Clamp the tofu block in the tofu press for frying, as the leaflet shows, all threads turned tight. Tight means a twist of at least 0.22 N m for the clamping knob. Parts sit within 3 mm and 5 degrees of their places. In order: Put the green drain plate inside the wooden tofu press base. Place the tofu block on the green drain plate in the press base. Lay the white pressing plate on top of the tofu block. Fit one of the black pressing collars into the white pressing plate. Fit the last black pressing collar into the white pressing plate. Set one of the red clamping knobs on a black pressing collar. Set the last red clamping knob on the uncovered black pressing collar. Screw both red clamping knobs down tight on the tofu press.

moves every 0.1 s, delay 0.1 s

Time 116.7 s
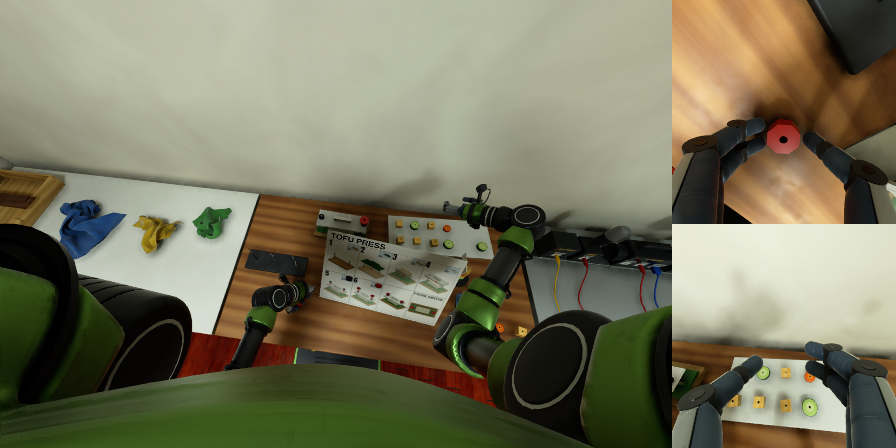C562 R601679366496568573600500505045t500468645i512531647m488531647e568653258 L466734297500600500579501561038t500528645i512472646m488474646e435645209

Lt500496500i500504500m500504500
Lt500496500i500504500m500504500
Lt500496500i500504500m500504500
Lt500496500i500504500m500504500
Lt500501500i500504500m500499500
Lt500493498i500505499m500505499
Lt500485495i500510497m500511497
Lt500481493i500512496m500514495
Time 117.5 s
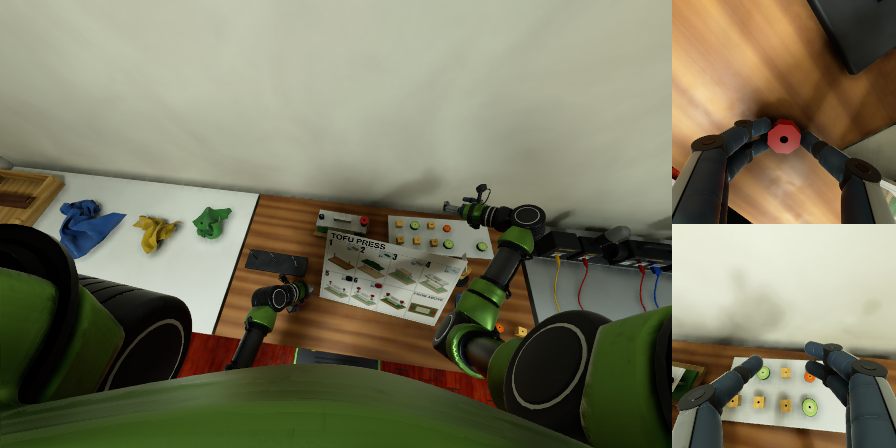C562 R601679366496568573600500505045t500468645i512531647m488531647e568653258 L466734297500600500579501561028t500523645i512478647m488479646e435645209

R497500499500500499500 L500497499t500486495i500510496m500511496
R483503501499498497500 L500487500501499500500t500486495i500512496m500513496
R466506503497496494500 L500475501502498499500t500486495i500513496
R451509505496494491500 L502469507506496497500t500485495
R443510506496493490500 L504469514510493495500
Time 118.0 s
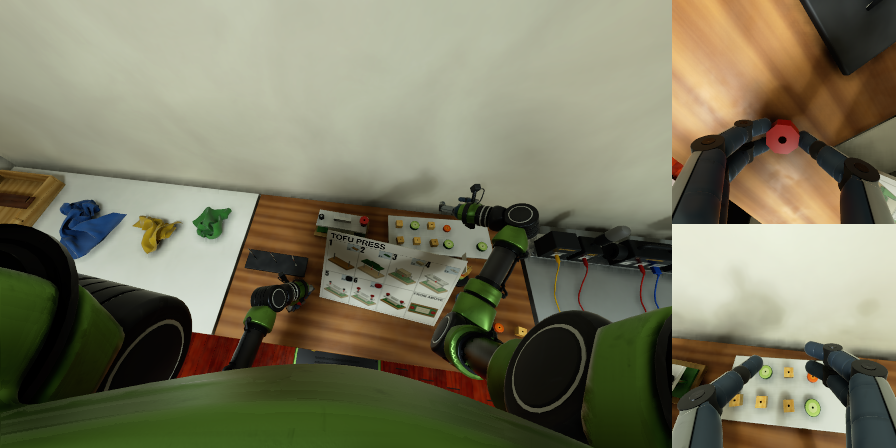C562 R593680367497570571600495508045t500468645i512531647m488531647e565653257 L466729298500600501578499562026t500521644i512478646m488479646e434644206

R439511506496491490500 L506468523514491493500i500514496m500514496
R438511505495490490500 L508466529516490492500t500484494m500514495
R439513504493489491500 L510463535517489491500
R440513504491489493500 L511462540517489491500t500483494i500515495m500515495
R442514503488488494500 L512462544516489490500
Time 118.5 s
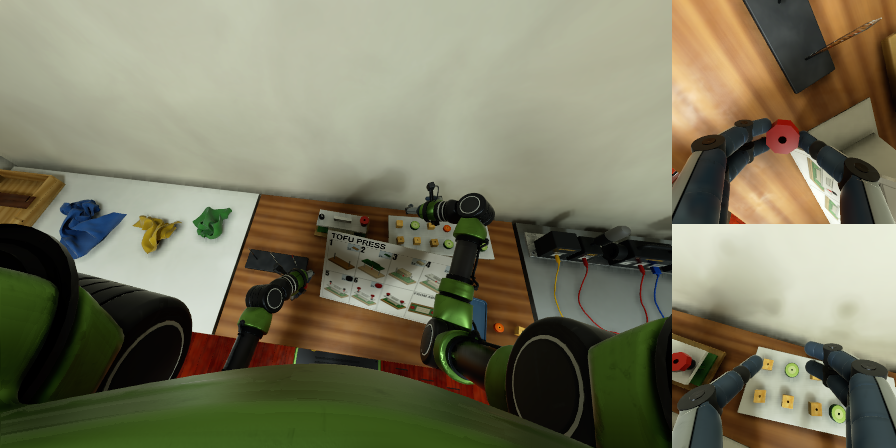C562 R567686370499576565596482523045t500468645i512531647m488531647e559654257 L470714311510597524567476570026t500521644i512478646m488480646e433642204

R445514503486488495500 L513464547515490490500
R450514501483488496500 L513467550512492491500
R455513500482489497500 L512471553510493492500t500482493i500516494m500516494
R460512499481490497500 L511476556505494494500
R464512498480491497500 L510482559501494495500t500481493
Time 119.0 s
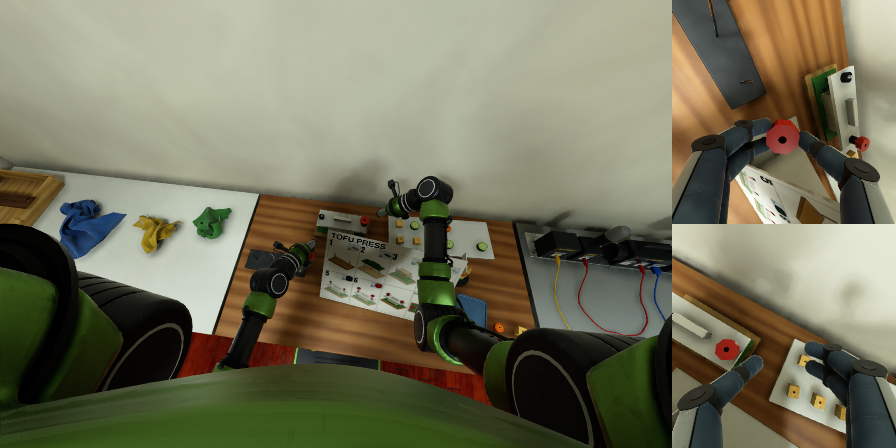C562 R543693370495590544588483544045t500468645i512531647m488531647e556651270 L476699334518588544553454572025t500521644i512478646m488480646e435648216

R468512498480492497500 L510489561495495498500
R471512497480493497500 L511497560489497500500
R475512497481494496500 L516505555484499503500
R478511496482494496500 L520511547481499506500
R483510496484495497500 L523515536480499508500
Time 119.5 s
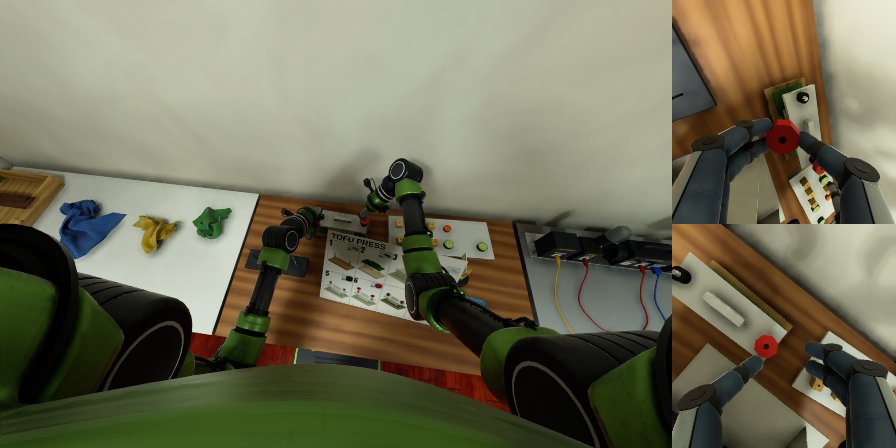C562 R530699369497599515582494557045t500468645i512531647m488531647e551643286 L482697360516593532548464580025t500521644i512479646m488480646e444656247

R488508495488496498500 L524516527481499509500
R493504496493498499500 L521515519483499509500
R497501497497499499500 L517513513485499508500
R500499498 L512510508489499506500
L508507505492499505500
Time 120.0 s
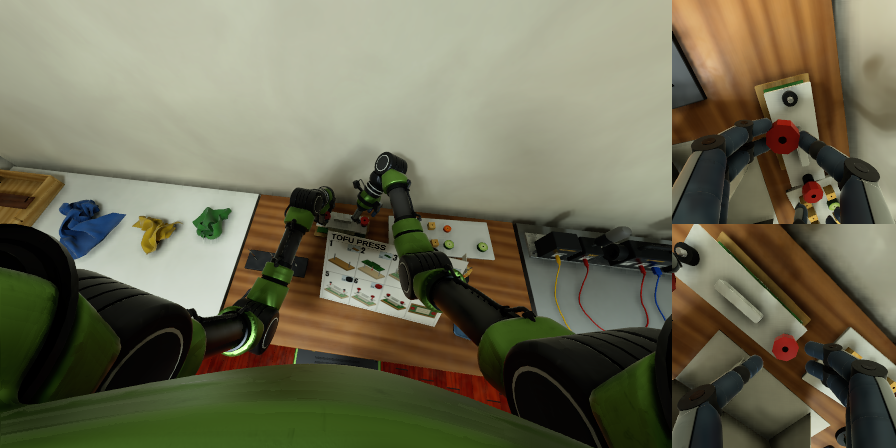C562 R525702367500600500579500561045t500468645i512531647m488531647e549639291 L491704370503600505549494587025t500521644i512479646m488480646e452653271

hold
L502501500498500501500
hold
L500499499
hold
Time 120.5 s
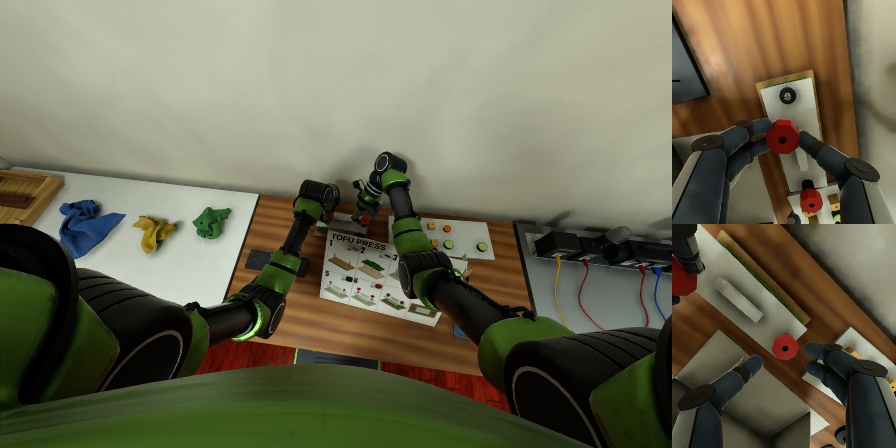C562 R526702367500600500579500561045t500468645i512531647m488531647e549639291 L492706371500600500549500587025t500521644i512479646m488480646e454652274

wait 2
L491501505500500501500
L483503510499500501500
L478504513498500501500
L480504512
L487506507499500501500
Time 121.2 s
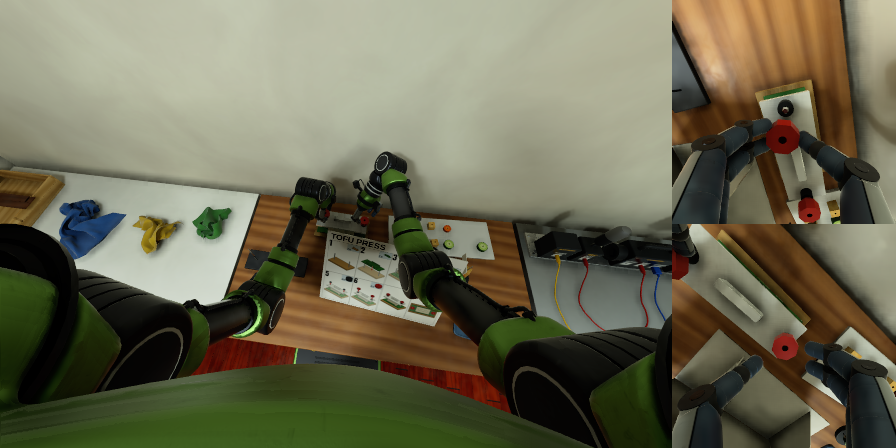C562 R526702367500600500579500561045t500468645i512531647m488531647e549639292 L487707375499600498549502587025t500521644i512479646m488480646e453651278

L495506503
R500499498 L499506499
L500505499
L500504499
L500504499
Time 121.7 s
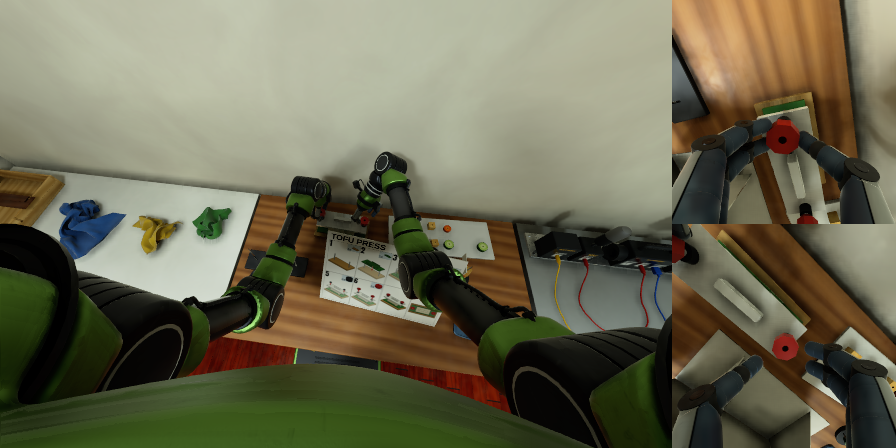C562 R526702367500600500579500561045t500468645i512531647m488531647e549640291 L484710376498600497549503587025t500521644i512479646m488480646e453651279

L500504499
L500503499
L500502499
hold
hold
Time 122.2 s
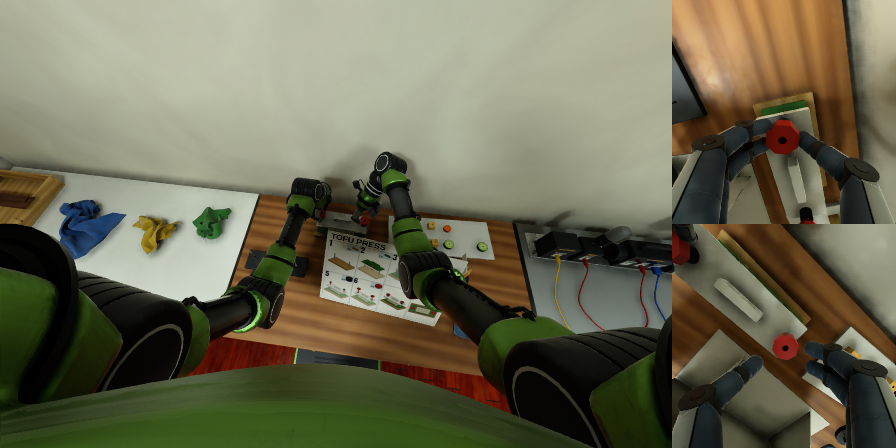C562 R526702367500600500579500561045t500468645i512531647m488531647e549640292 L484711376498600498549503587025t500521644i512479646m488480646e453651279

R500509501m500499500
R499518501t500504499i500497499m500496499
R499523501499500500500t500502500i500498500m500498500
R500521500t500505499i500496499m500496499
R500513500t500499500i500501500m500500501
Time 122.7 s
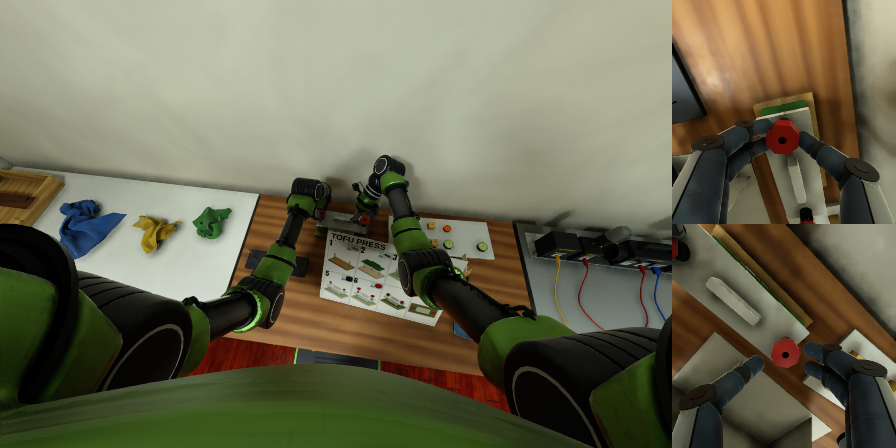C562 R525708368500600499579500561041t500471645i512529646m488528646e549638294 L484711376498600498549503587025t500521644i512479646m488480646e453651279

R500506499t500499500i500500501m500501500
Rt500498501i500501501m500501500
hold
hold
Rt500504500i500495500m500496500 Lt500480493i500518494m500518494
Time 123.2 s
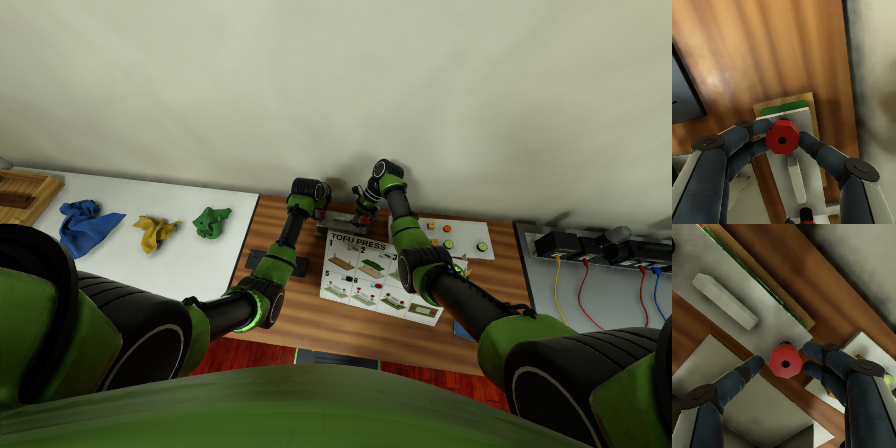C562 R525711368500600499579500561042t500470645i512529647m488528646e548638294 L484711376498600498549503587025t500521644i512479646m488480646e453651279

Rt500505500m500495500 Lt500479491m500519493
Rt500505500i500495500 Li500519493
Rt500505500i500495500m500495500
Rt500505500i500495500m500496500
R500499499500501500500t500505500i500495500m500496500 L500501499500501500500
R500499499500502500500t500501500i500499500m500499500 L500501499500502500500
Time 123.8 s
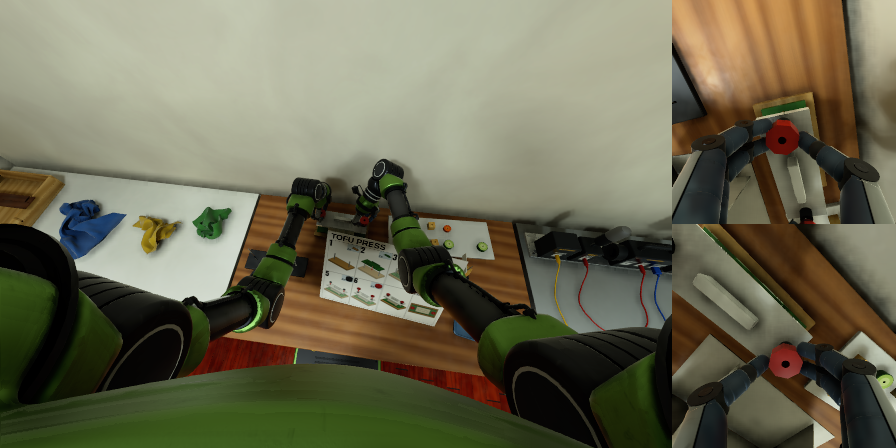C562 R525711368500600499579500561029t500476646i512522647m488523647e548638294 L484711376498600497549503587025t500521644i512479646m488480646e453651279

R500499499500506500500t500510497i500492498m500493498 L500501499500506500500
R500499499501520500500t500519492i500485494m500486495 L499501499500523500500
R501500499501535500500t500524489i500480492m500480493 L499501498500541500500
R501499499500545500500t500521491i500484494m500483494 L499501499500553500500
R501499499500549501500t500522491i500482494m500481494 L499501499501557500500
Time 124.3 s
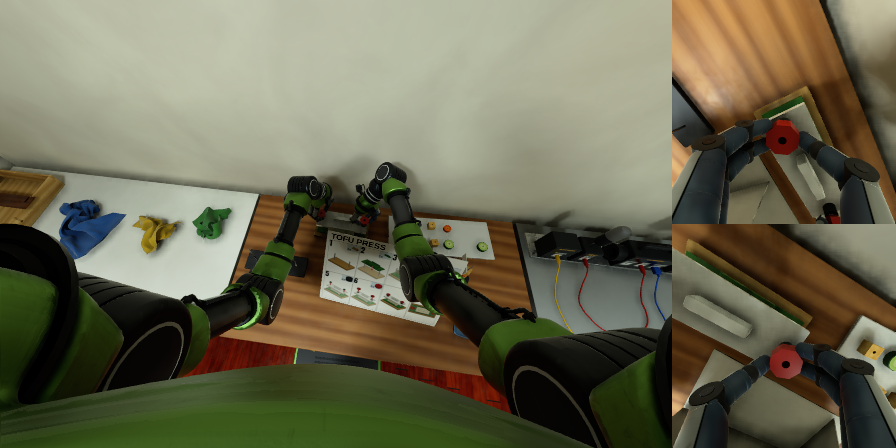C562 R525711368500600500595500530025t500478645i512520646m488521646e550642287 L484711376497600498580504560025t500521644i512479646m488480646e452650282

R501499498500550501500t500523490i500482493m500480493 L499501499500558499500
R501499498500550500500 L499501500500559499500
R500499498500549500500m500481493 L499501500500559499500
R500499498501549500500 L499501500500559499500
R500499499501550500500 L499501500500559500500
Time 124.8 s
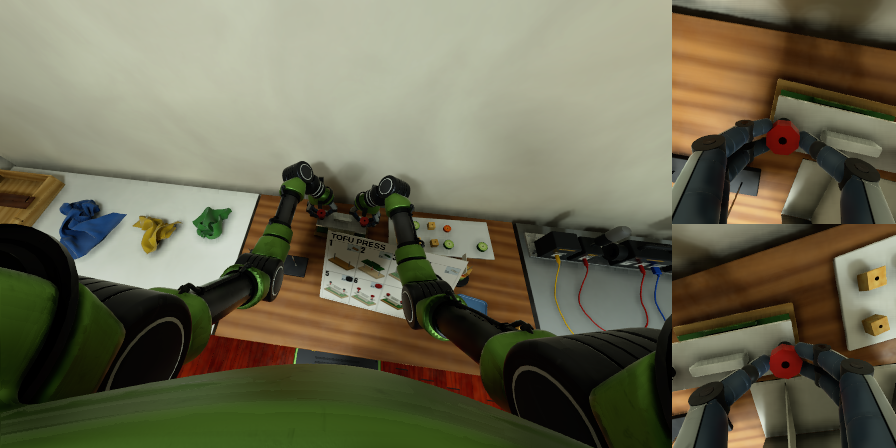C562 R525711368500600499590500456025t500478645i512520646m488521646e551649274 L484712376497600501597503475025t500521644i512480646m488480646e453644295

R500499499501550500500 L500501500500559500500
R500499499501550500500 L500501501499559500500
R500499500501547500500 L500501501499555500500
R500498500501532500500 L500501500499538500500
R500498500501516500500
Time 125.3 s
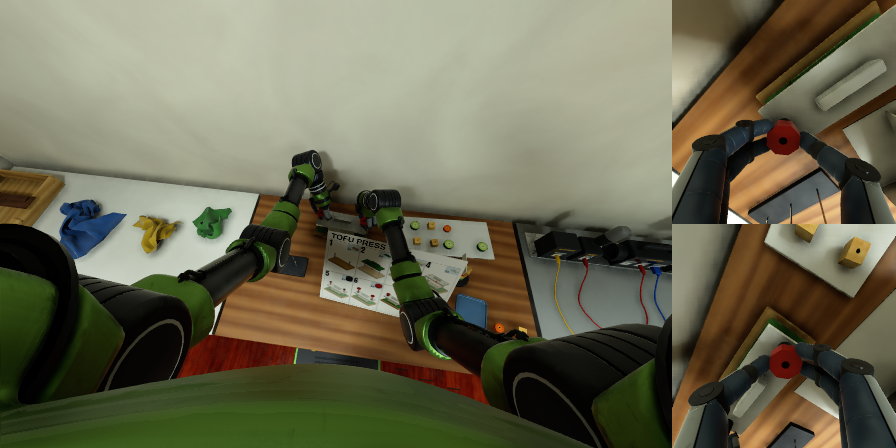C562 R526711368500600500539500408025t500479645i512520646m488521646e549651267 L484712376499600503547503412025t500522644i512480645m488480646e458635308

Rt500521492i500484494m500482494 L501501500500507500500
Rt500516494i500487496m500486495 L501501500500502500500
hold
hold
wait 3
R501498500
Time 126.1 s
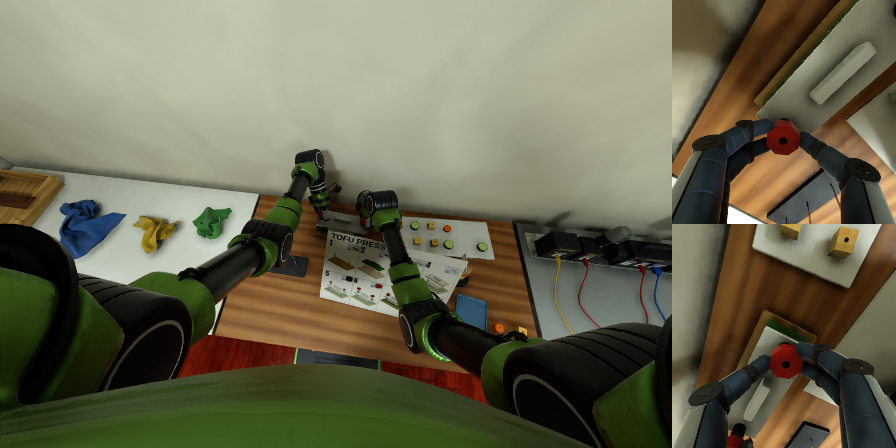C562 R526711368500600500535500406026t500478645i512520647m488522646e549652266 L484712376499600502542503409025t500522644i512480645m488480646e459634309

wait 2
Rt500508498i500493498m500492498 Lt500489496i500509497m500509497
Rt500501500i500499500m500499500 L501501500500499500500t500499500i500501500m500501500
R500498499500498500500t500499500i500501500m500501500 L501501499499498499500t500501500i500499500m500499500
R500499498500493500500t500497500i500503500m500503500 L501501499497493499500t500502500i500497500m500497500
R500499498500477500500t500496500i500504500m500503500 L500501499498477499500t500503500i500496500m500496500
R501500498499459499500t500494500i500508500m500506500 L500501499499458499500t500506500i500494500m500493500
R501499498500447500500t500494500i500506500 L500500498500446499500t500507501i500494501m500493501
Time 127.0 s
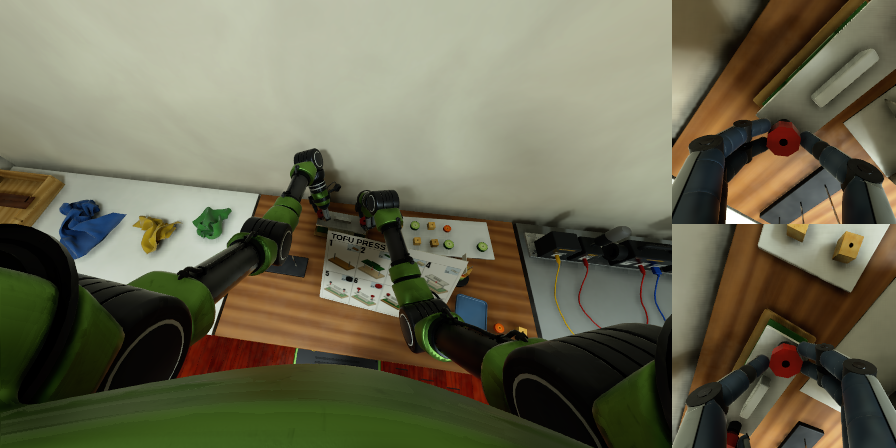C562 R526711367500600500550500414033t500474645i512524647m488525647e550651267 L484712376499600500557500418032t500526645i512476646m488477646e456636307

R500499498500442500500t500496500 L500498498500441499500
R499499499501441501500 L500498497500440499500t500502501
R500499500500441501500 L500499498500440500500m500499500
R500499500500441501500 L500500498500440500500t500499500i500499500
R500499500500441500500 L500499499501440500500
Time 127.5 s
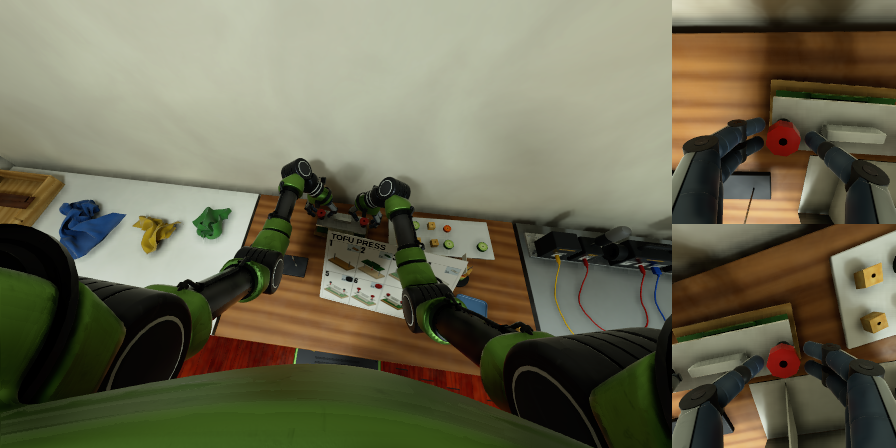C562 R526711367501600500599499485043t500469645i512529647m488530647e551646280 L484712376499600499600500495043t500531646i512471646m488471647e452646291

R500499500500441500500 L500499498501440500500
R500499499500441500500 L500499498501441500500
R500499499499441500500 L501499498501441499500
R499499499499445500500 L501499499501444499500
R499498499499462500500 L502499500501461499500
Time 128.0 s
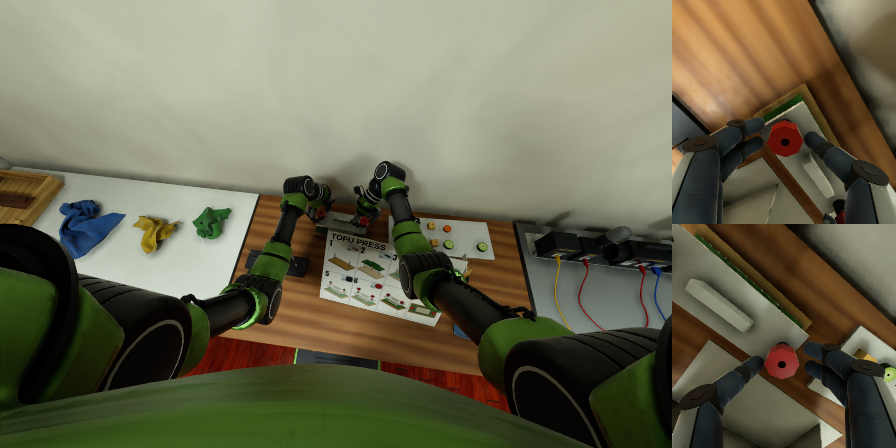C562 R526711367501600501572499569043t500469645i512529647m488530647e548636296 L484712376500600499564501577043t500531645i512471646m488471647e452651278

R499498498499481500500 L502499500501480500500
R500499498500494500500
hold
hold
R501499499
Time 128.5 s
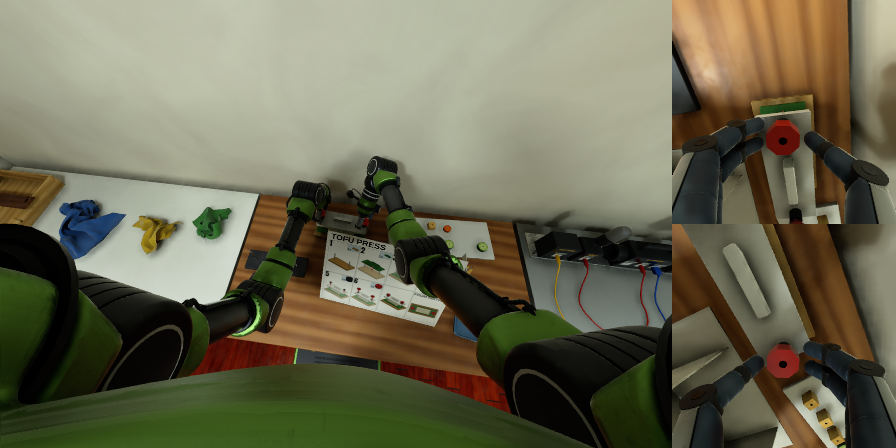C562 R526711367500600500552500585043t500469645i512529647m488530647e546634298 L484712376500600500542500591043t500531645i512471646m488471647e453651276

hold
hold
R501500499
hold
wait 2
R499499497t500505500i500494500m500495500 L499497499t500495500i500505500m500505500
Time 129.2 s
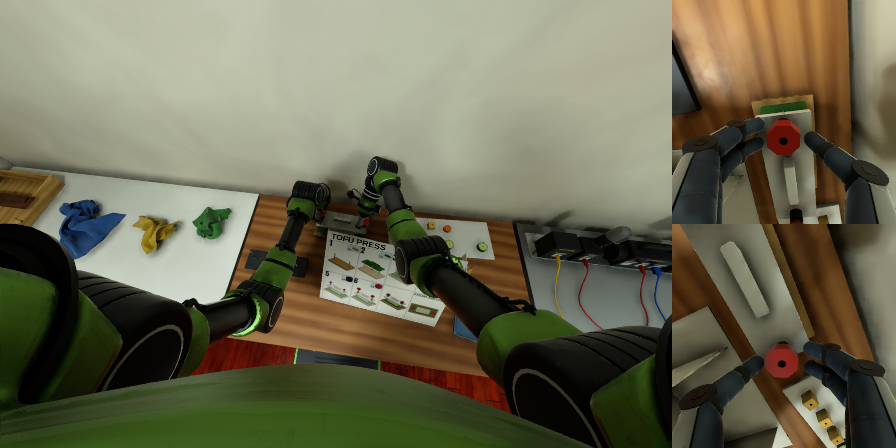C562 R526711367500600500552500585043t500469645i512529647m488530647e546634298 L484712376500600500542500591043t500531645i512471646m488471647e453651277

R498499496500501500500 L499496499
Ri500494500m500495500 L499496499t500495500m500505500
R499498498500500500500t500505500i500494500m500495500 Lt500495500i500505500m500505500
Rt500504500i500494500m500495500 Lt500495500i500505500m500505500
R500499499500500500500t500504500i500494500m500495500 L500499499500501500500t500495500i500505500m500505500
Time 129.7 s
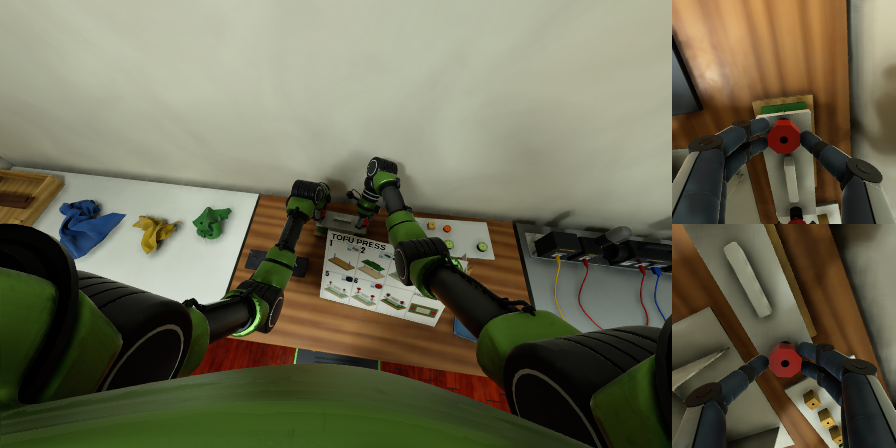C562 R525711367500600500553500585030t500476645i512522647m488523647e546635298 L484711376500600500542500591030t500524646i512477646m488477647e452651277

R500499499500502500500t500501500i500498499m500499500 L500499499500502500500t500501500i500505500m500502500
R500499498500507500500t500509497i500492497m500493498 L500499499500507500500t500495499i500503499m500504499
R500500498500523500500t500518493i500485494m500486495 L500500498500523500500t500486495i500509497m500511497
R500500499501541500500t500524489i500480492m500480492 L499500499500540500500t500477491i500515494m500517494
R500499499501554500500t500523490 L499500499500552500500t500481493i500512496m500513495
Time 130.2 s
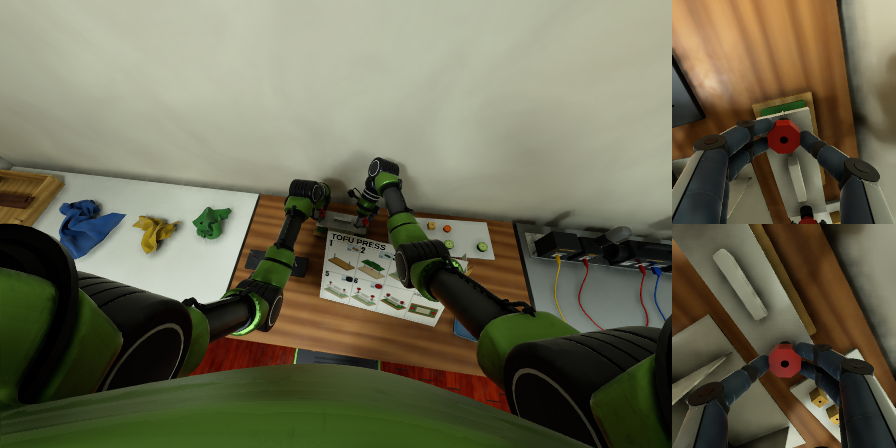C562 R525711366501600500572500570025t500478645i512520646m488521646e548637294 L484711376500600500563500578026t500523645i512480646m488479647e452651278

R501499499500558500500 L500499499500557500500t500480492i500513496m500515495
R501498499500559501500 L500499498500559499500t500478491i500514495m500516494
R501498499500559501500 L499499499500559499500t500476489i500516494m500518493
R501498498501559500500 L499499499500559499500
R501499498501559500500 L499499499500558500500t500476490
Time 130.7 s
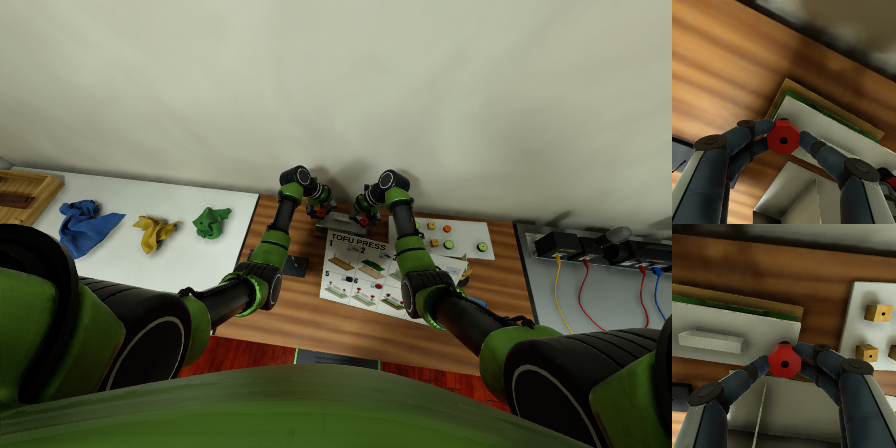C562 R525711367501600499599499487025t500478644i512520646m488521646e551647278 L484711376500600500600500500025t500522645i512481646m488479646e452646290

R501499498501559500500 L499499499499558500500
R501499499501559500500 L499499499499558500500
R501499499501559500500 L499499499499558500500
R501498500501556500500 L499498499499555500500
R500498500501539500500 L499498498499539500500
